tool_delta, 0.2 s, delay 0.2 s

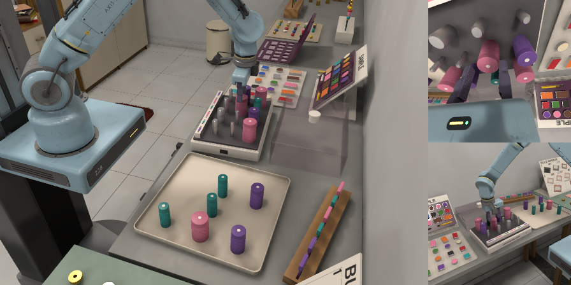R 91 513 943, 1 100 0, 27 -1 96, 47. Camera 633, 0 61 79, 100 0 0

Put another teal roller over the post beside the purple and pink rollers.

R496440448500500500488
